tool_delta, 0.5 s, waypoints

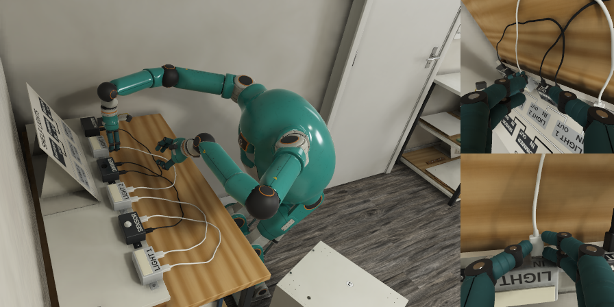R -354 915 1261, 5 100 -6, 47 -8 -88, 11, tips 0 -14 144, 12 13 146, -12 13 146. L -148 837 1132, -66 61 45, 1 60 -80, 29, tips 0 23 145, 12 -23 147, -12 -23 147. Base. Camera 985, 7 57 82, 99 -13 0

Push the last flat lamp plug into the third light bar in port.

R486499502500493497490t500541470i500465478m500465479 L499501501500500500501t500500500i500500500m500500500 B500500500
